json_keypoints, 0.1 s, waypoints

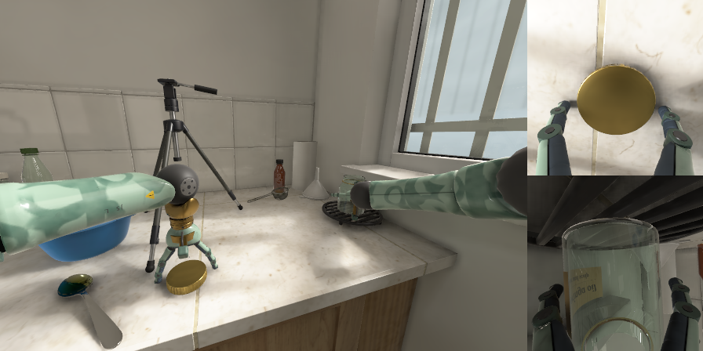R 555 -459 965, 78 -53 -34, 56 83 0, 83, tips 0 -56 92, 0 57 93. L 435 26 909, 0 0 -100, -5 100 0, 83, tips 0 49 96, 0 -50 96. Camera 122 -29 1162, 93 -28 -23, -29 -96 0
{"right": {"points": [462.0, -395.6, 1006.7, 526.4, -501.5, 965.4, 584.2, -416.1, 965.4], "thumb": [0.0, -56.4, 92.1], "index": [0.0, 56.6, 92.8]}, "left": {"points": [434.7, 26.0, 1029.2, 431.8, 77.5, 909.2, 437.4, -25.5, 909.2], "thumb": [0.0, 49.4, 96.1], "index": [0.0, -49.6, 96.5]}}

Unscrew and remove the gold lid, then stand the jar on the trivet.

{"right": {"points": [459.4, -394.2, 1006.9, 523.7, -500.1, 965.7, 581.6, -414.6, 965.6], "thumb": [0.0, -56.4, 92.0], "index": [0.0, 56.7, 92.6]}, "left": {"points": [434.5, 26.4, 1032.6, 431.6, 78.0, 912.6, 437.3, -25.1, 912.6], "thumb": [0.0, 50.3, 96.1], "index": [0.0, -49.5, 96.5]}}
